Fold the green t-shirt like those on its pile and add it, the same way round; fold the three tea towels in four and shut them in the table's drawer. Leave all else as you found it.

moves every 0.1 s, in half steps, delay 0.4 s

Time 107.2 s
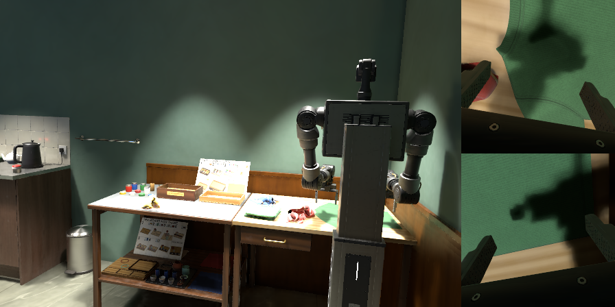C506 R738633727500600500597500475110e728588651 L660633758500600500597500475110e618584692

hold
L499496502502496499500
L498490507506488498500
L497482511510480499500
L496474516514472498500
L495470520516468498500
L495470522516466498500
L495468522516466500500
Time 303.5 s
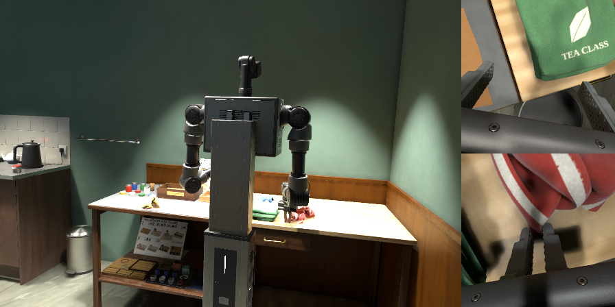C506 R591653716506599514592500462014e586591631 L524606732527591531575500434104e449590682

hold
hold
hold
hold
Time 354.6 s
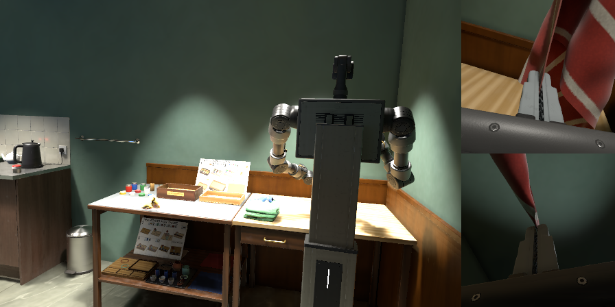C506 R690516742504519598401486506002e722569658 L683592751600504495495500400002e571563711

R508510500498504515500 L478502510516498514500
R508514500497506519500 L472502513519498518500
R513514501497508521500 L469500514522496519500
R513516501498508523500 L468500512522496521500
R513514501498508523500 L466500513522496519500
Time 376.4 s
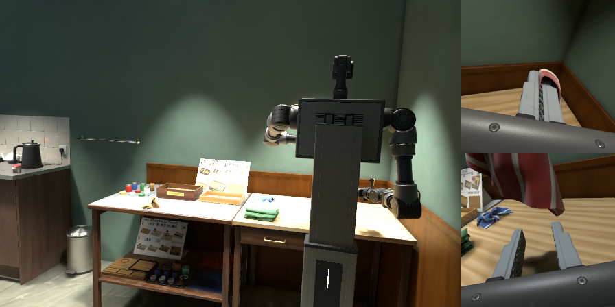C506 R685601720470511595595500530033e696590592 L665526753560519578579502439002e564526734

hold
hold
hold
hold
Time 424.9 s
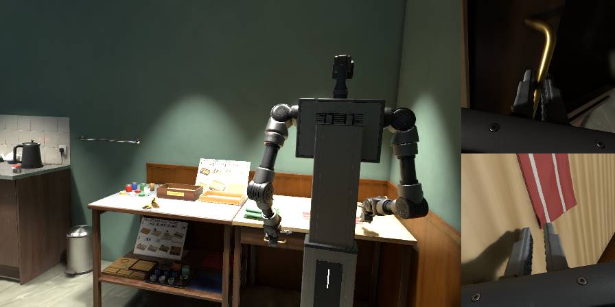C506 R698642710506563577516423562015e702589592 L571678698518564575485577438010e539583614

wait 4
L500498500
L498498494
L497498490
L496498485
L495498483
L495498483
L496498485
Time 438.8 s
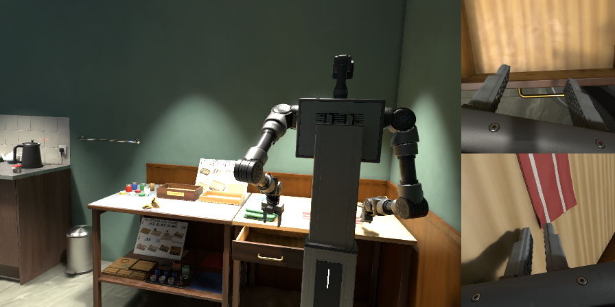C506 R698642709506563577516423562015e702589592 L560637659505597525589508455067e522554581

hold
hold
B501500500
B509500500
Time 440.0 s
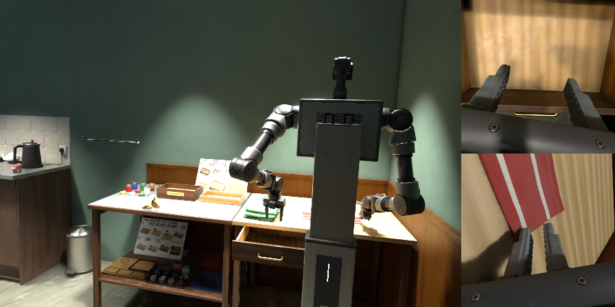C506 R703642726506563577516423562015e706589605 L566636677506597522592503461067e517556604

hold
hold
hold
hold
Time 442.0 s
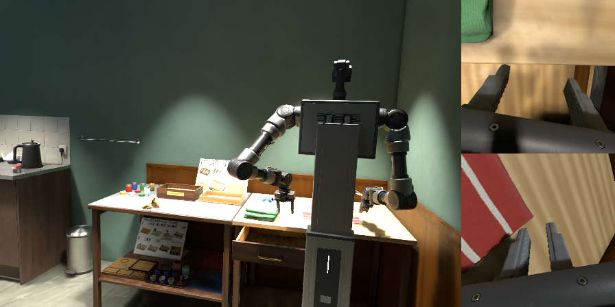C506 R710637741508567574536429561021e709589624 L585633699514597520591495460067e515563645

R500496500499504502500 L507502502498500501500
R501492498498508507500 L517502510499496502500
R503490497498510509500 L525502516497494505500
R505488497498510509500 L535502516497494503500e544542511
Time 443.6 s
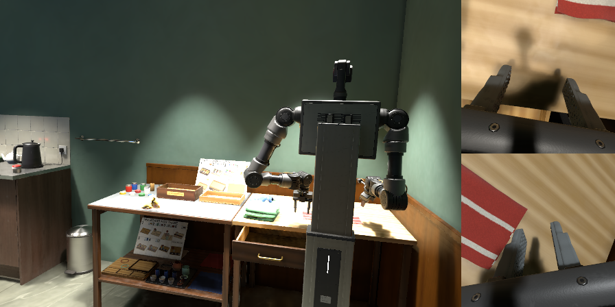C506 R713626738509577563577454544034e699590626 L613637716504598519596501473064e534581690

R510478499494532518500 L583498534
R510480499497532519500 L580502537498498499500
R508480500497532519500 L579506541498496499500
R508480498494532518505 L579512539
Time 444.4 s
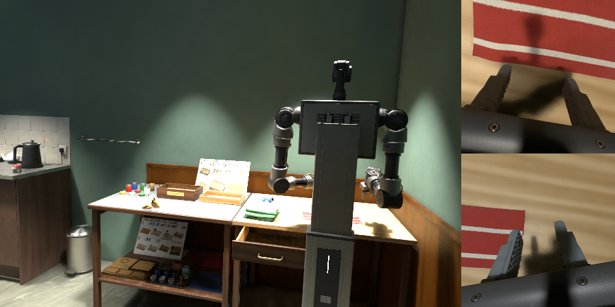C506 R716616737512584553598482506045e698591634 L647637732504599516598499479064e571590695

R503486497497522511500e547488523 L539524531
R502492499498514509500e521494515 L523516519502498499500
R500496500e504500507
Re501500502 L502500501
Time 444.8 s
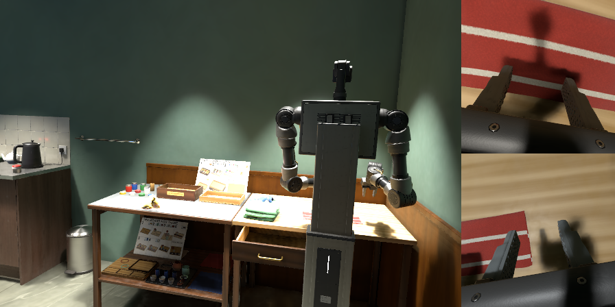C506 R718612736512587548598495483048e716590639 L662643741503599516598500482061e590588697

hold
hold
hold
hold
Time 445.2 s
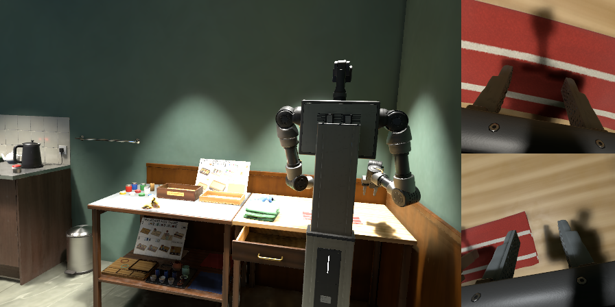C506 R719611736512588546597500475048e723588643 L666646744503599517599500483061e597586698

hold
L498500501
Le491502504
L498502501
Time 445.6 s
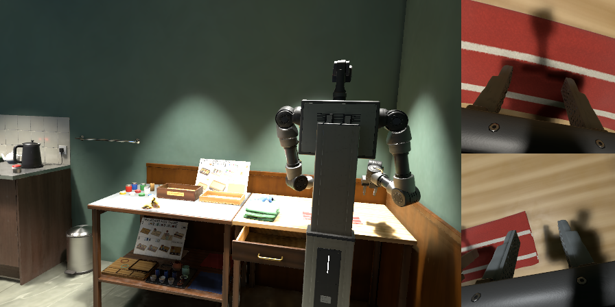C506 R719611736512588546597500475048e723588643 L667646744503598517599500483061e597586698

L499506502
L502510501
L502512501
L501512502
L499510504
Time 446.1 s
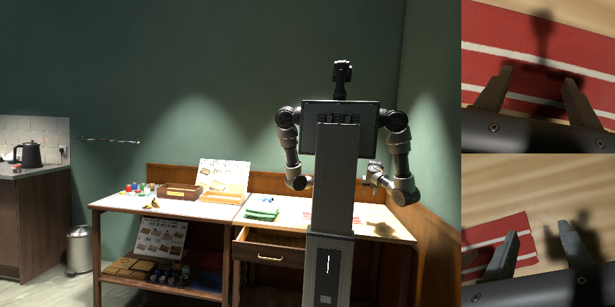C506 R719611736512588546597500475048e723588643 L666646744503598517599500483061e596586699

L499510504
L499512504
L501512502
L501510502
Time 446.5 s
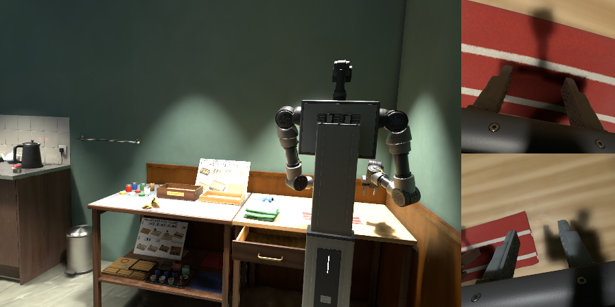C506 R719611736512588546597500475048e723588643 L667648745503598517599500483061e597586699

L501506502
hold
hold
hold
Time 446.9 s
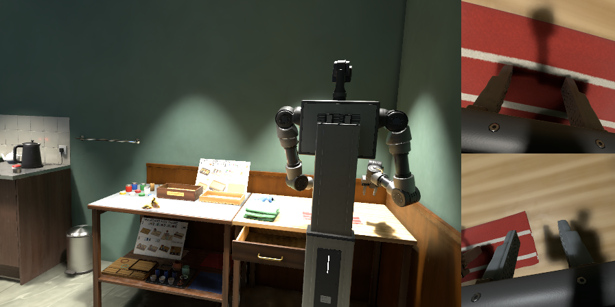C506 R719611736512588546597500475048e723588643 L666651745503598517599500483061e598586699

hold
hold
L499500502
hold
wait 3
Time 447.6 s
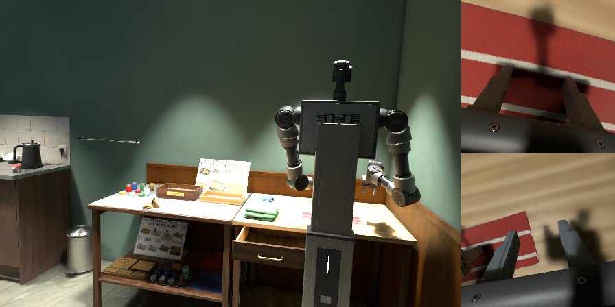C506 R719611736512588546597500475048e723588643 L666652746503598517599500483061e598586699

L500502500
L500504500
L500504500
L500504500
L500506500
L501506502500500500494
hold
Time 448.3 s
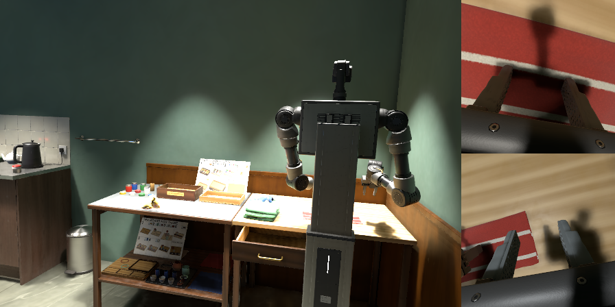C506 R719611736512588546597500475048e723588643 L666652746503598517599500483061e598586699

hold
hold
hold
hold
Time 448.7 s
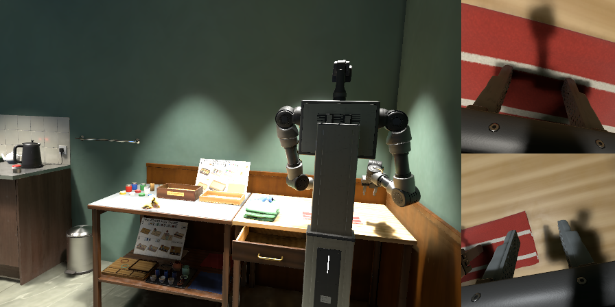C506 R718611736512588546597500475048e723588643 L666653746503598517599500483061e599585699

L498504501500500500493
hold
hold
hold
L498506501500500500494
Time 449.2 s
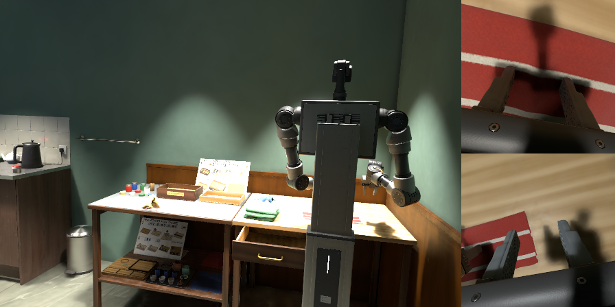C506 R718611736512588546597500475048e723588643 L666653746503598517599500483055e599585699

hold
hold
L500504500
L500504500500500500493
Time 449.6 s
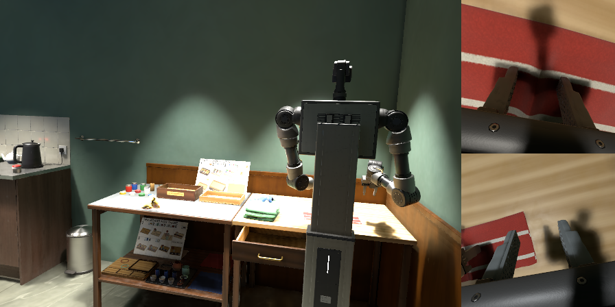C506 R719611736512588546597500475048e723588643 L666653746503599517599500483049e599585699

hold
hold
hold
L498506501500500500494
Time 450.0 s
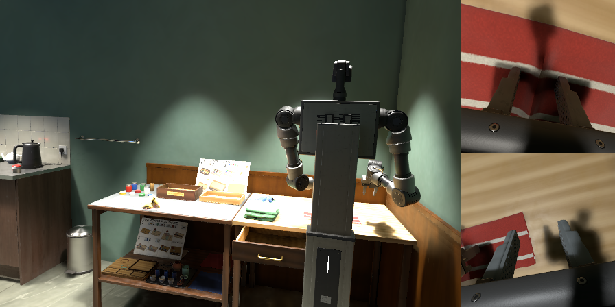C506 R719611736512588546597500475048e723588643 L667653746503599517599500483037e599585699

hold
L498504499
hold
L498506501500500500493
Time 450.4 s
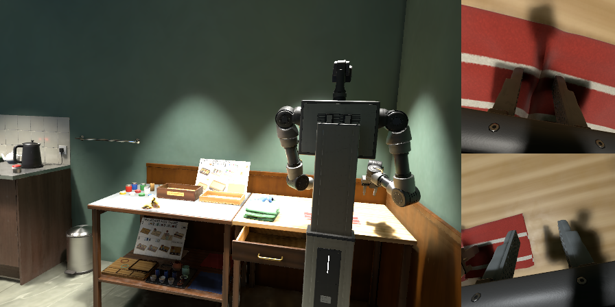C506 R719611736512588546597500475048e723588643 L667653746503599517599500483031e599585699

hold
hold
L500504500
L500504500500500500494
hold
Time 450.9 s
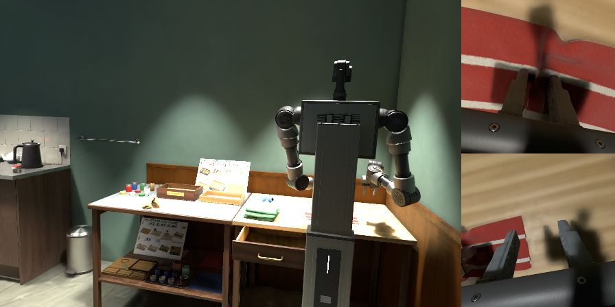C506 R719611736512588546597500475048e723588643 L666653746503599517599500483024e599585699

hold
L498506501
L498506501500500500493
hold
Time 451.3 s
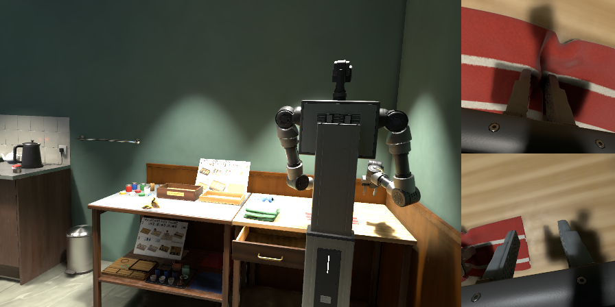C506 R719611736512588546597500475048e723588643 L667653746503599517599500483019e599585699

L499504498
hold
L500506500500500500495
hold
hold
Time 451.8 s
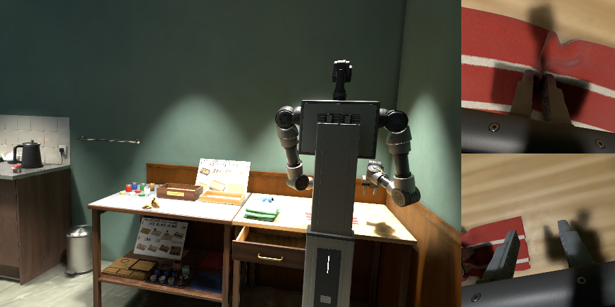C506 R718611736512588546597500475048e723588643 L666653746503598517599500483013e599585699

L500504500
L500504500500500500497
hold
hold
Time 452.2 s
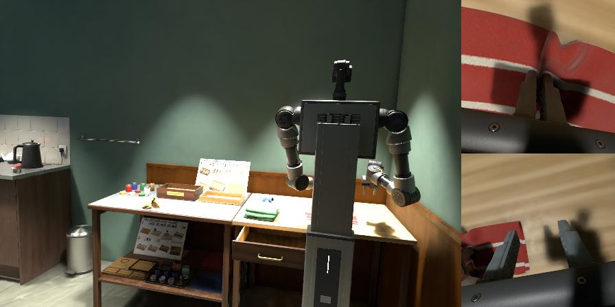C506 R718611736512588546597500475048e723588643 L666653746503598517599500484007e599585699

hold
L498506501500500500497
hold
hold
L498504499500502500504
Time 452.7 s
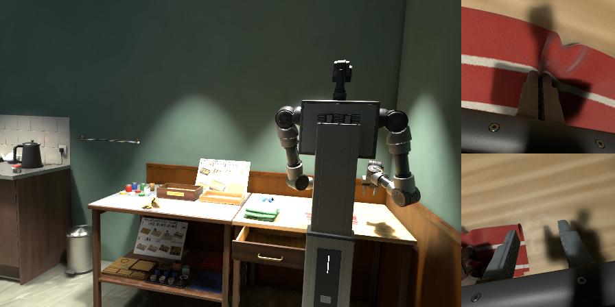C506 R719611736512588546597500475048e723588643 L666653746503598517599500484003e599585699

hold
hold
hold
hold
hold
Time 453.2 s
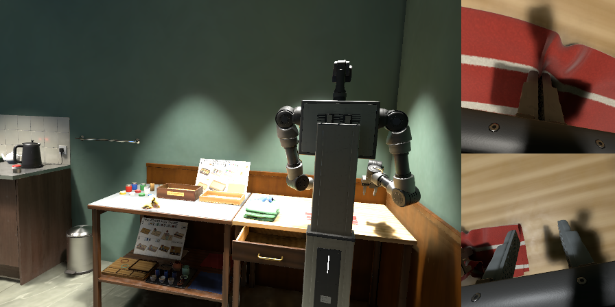C506 R719611736512588546597500475048e723588643 L666653746503598517599499483003e599586699

L498488499
L498470499501500502500
L499458498
L499456498
L499456498
L498456499
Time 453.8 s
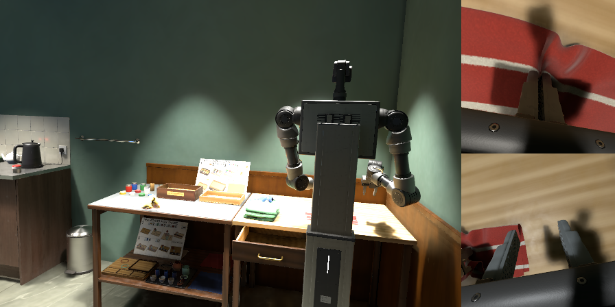C506 R719611736512588546597500475048e723588643 L666652746504598517599499483003e598586698

L498458499
L499462498
L500476500
hold
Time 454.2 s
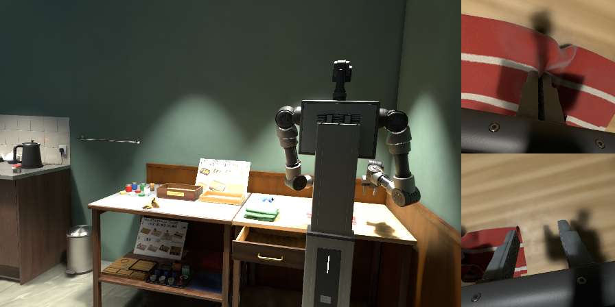C506 R719611736512588546597500475048e723588643 L666643746503598518599500483003e596586700

hold
L500500500
hold
hold
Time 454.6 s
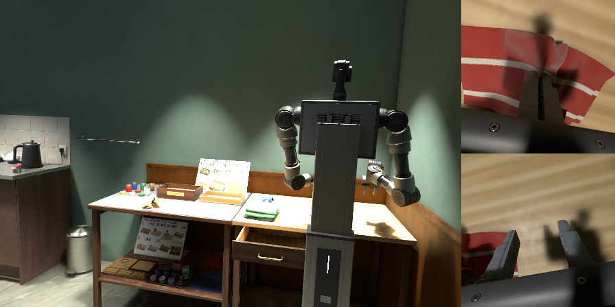C506 R719611736512588546597500475048e723588643 L666636745503598518599500483003e595586702

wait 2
L500498500
L498488501
L499474502502500499500
L497460505504500499500
L498450507504500501500
L498446507504502501500
L496448507504502499500
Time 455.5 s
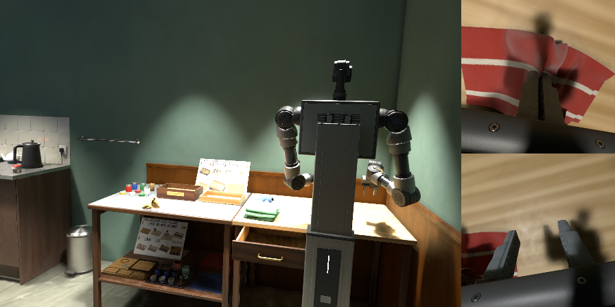C506 R719611736512588546597500475048e723588643 L666635745503598517599500483003e595585703

L491448506506502498500
L486450508508502498500
L480450511508502498500
L480452509506502498500
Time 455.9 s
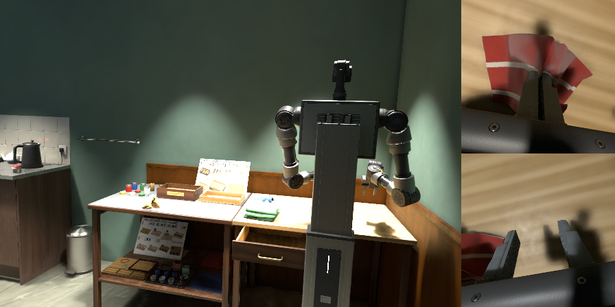C506 R719611736512588546597500475048e723588643 L665625747503598521598501483003e593584707

L484462508506500500500
L489474507504500501500
L495486503
hold
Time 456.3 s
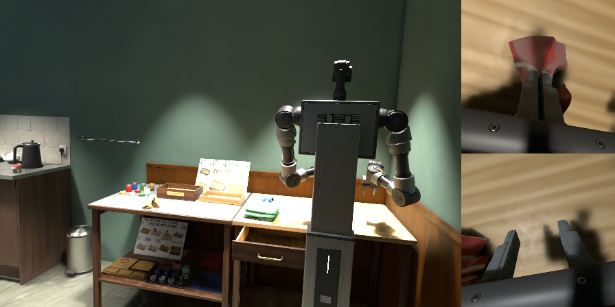C506 R719611736512588546597500475048e723588643 L663616748505597525598500481003e589583712

hold
hold
hold
hold
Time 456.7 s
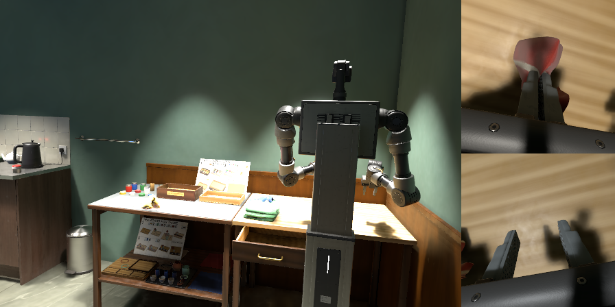C506 R719611736512588546597500475048e723588643 L660608750505596528598500481003e588582715

hold
hold
hold
hold
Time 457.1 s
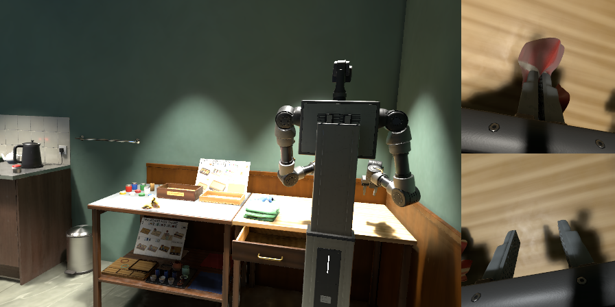C506 R719611736512588546597500475048e723588643 L660608750505596528598500481003e588582715

hold
hold
hold
hold
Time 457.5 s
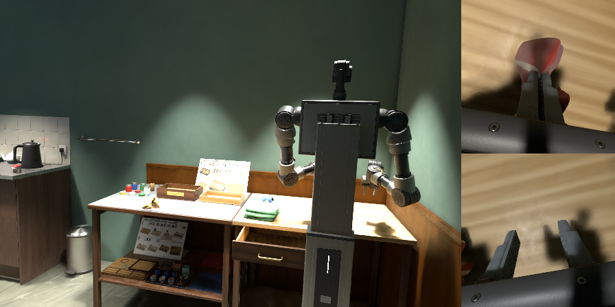C506 R719611736512588546597500475048e723588643 L660608750505596528598500481003e588582715

hold
hold
hold
hold
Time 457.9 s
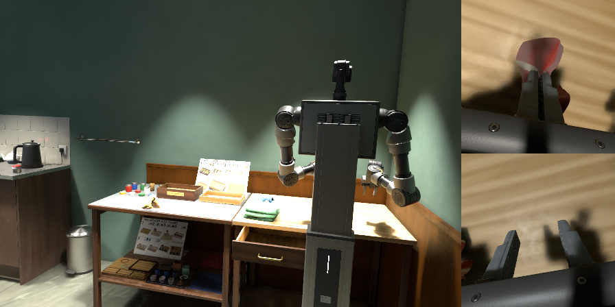C506 R719611736512588546597500475048e723588643 L660608750505596528598500481003e588582715

hold
hold
hold
hold
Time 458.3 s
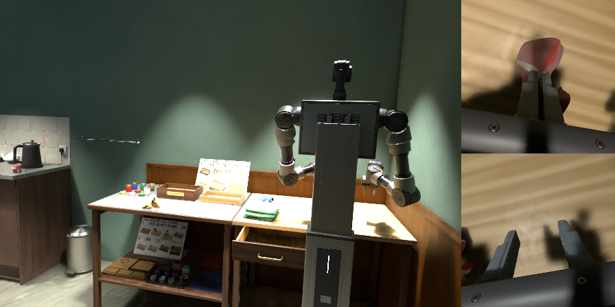C506 R719611736512588546597500475048e723588643 L660608750505596528598500481003e588582715

hold
hold
hold
hold
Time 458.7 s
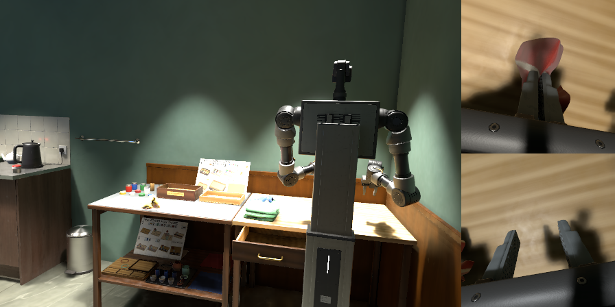C506 R719611736512588546597500475048e723588643 L660608750505596528598500481003e588582715

hold
hold
hold
hold
